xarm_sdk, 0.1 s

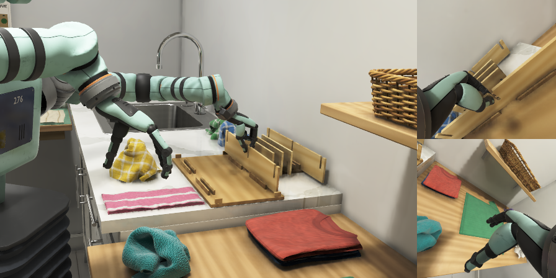R 462 -166 203, 0 0 -100, 100 0 0, 81, tips 13 -10 103, 18 89 104, 3 90 105. L 563 406 77, 8 0 -100, -79 -60 -6, 0, tips 12 -35 103, 14 -47 105, 5 -38 53. Base. Camera 721 -806 443, -21 94 -27, 97 23 3
right.set_servo_cartesian([462.5, -166.0, 203.3, -179.9, 0.0, 90.0])
right.set_gripper_position(850)
right.move_thumb(12.6, -10.3, 103.3)
right.move_index(17.8, 89.0, 104.3)
right.move_middle(3.4, 89.6, 105.3)
left.set_servo_cartesian([563.1, 405.8, 77.4, -176.3, -2.7, -52.9])
left.set_gripper_position(0)
left.move_thumb(12.1, -35.4, 102.8)
left.move_index(13.6, -47.0, 104.6)
left.move_middle(5.3, -38.2, 52.6)
base.move(0.0, 0.0, 0.0)

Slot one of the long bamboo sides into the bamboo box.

right.set_servo_cartesian([462.8, -166.4, 203.1, -179.9, 0.0, 90.0])
left.set_servo_cartesian([564.2, 404.3, 74.6, -176.4, -2.7, -53.4])
left.move_thumb(17.5, -63.1, 86.1)
left.move_index(19.4, -17.8, 86.8)
left.move_middle(5.3, -38.2, 52.5)
base.move(0.1, 0.0, 0.0)
